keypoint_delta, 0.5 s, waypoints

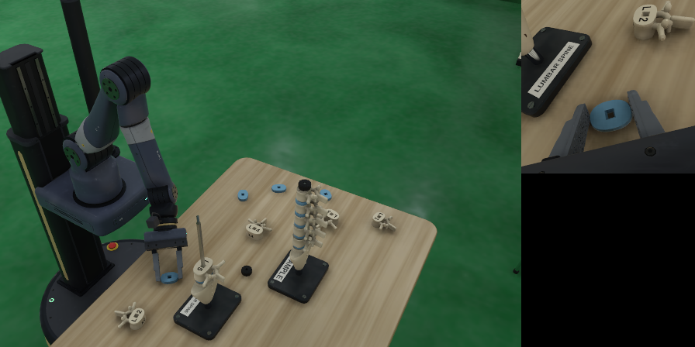R -248 1072 883, 12 61 -78, -99 0 -15, 47. Base. Camera 1089, 0 63 77, 100 0 0

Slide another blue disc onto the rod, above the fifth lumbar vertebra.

R489315443574492563610496510 B500500500
